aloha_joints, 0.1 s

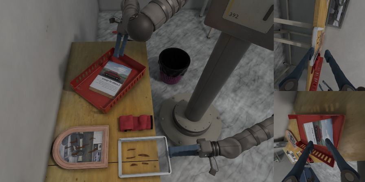R joints 80 7 124 129 91 129 73, 298 -502 114, 57 6 -82, -82 -9 -57, 45. L joints 20 22 -47 73 -52 25 -24, 590 -3 36, 57 -81 -18, 10 -14 98, 40. Camera 889 -7 901, -47 -29 -83, -55 84 1
[0.352, 0.387, -0.815, 1.277, -0.914, 0.430, -0.416, 0.32, 1.397, 0.121, 2.168, 2.253, 1.583, 2.243, 1.269, 0.36]

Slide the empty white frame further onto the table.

[0.398, 0.324, -0.833, 1.211, -0.921, 0.408, -0.406, 0.32, 1.569, 0.152, 2.039, 2.361, 1.362, 2.270, 1.197, 0.68]
